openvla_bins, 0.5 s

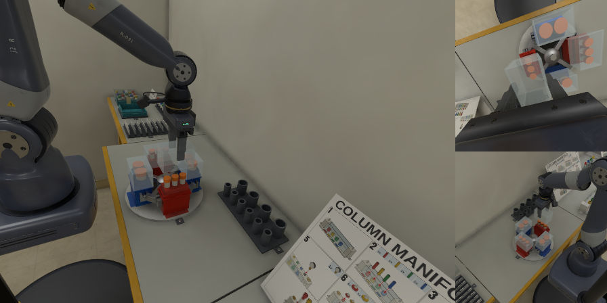R -146 -4 630, -15 85 50, -50 -50 70, 59. Base. Camera 1363, 15 -85 -50

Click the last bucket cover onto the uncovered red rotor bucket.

119 178 157 128 128 128 116 128 128 128
